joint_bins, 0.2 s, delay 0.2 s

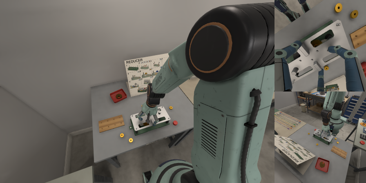R joints -9 20 131 15 26 -43, 349 85 89, -3 12 -99, 79 61 5, 94, tips 0 -64 146, 29 16 146, -57 37 146. Torso joints 316. Base. Camera 46 197 715, 64 -11 -76, -17 -99 0

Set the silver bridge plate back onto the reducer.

128 128 128 128 128 128 250 128 119 128 152 142 129 119 132 128 128 128 128 128
